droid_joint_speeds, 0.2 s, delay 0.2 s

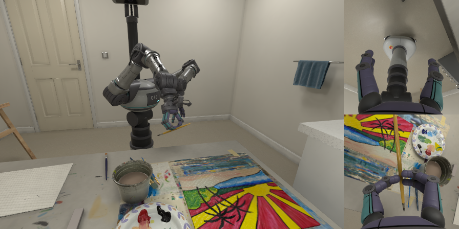R joints 146 -16 -26 95 21 -27 82, 433 -284 167, 45 -35 -82, -32 -92 22, 2, tips 0 -8 85, 8 5 85, -8 5 85. L joints 121 10 69 105 118 70 -6, 275 -4 89, 0 0 -100, 0 -100 0, 83, tips 0 50 96, 8 -49 97, -8 -49 97. Torso joints 170. Camera 693 -696 388, -52 79 -33, 83 55 1

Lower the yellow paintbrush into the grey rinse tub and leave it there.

[-0.09, -0.02, -0.34, 0.10, 0.15, 0.30, 0.29, 1.00, 0.000, 0.000, 0.000, 0.000, 0.000, 0.000, 0.000, 0.000, 0.000, 0.00, 0.00, 0.00, 0.00, 0.00, 0.00, 0.00, 0.00, 0.000, 0.000, 0.000, 0.000, 0.000, 0.000, 0.000, 0.000, 0.000, 0.000]
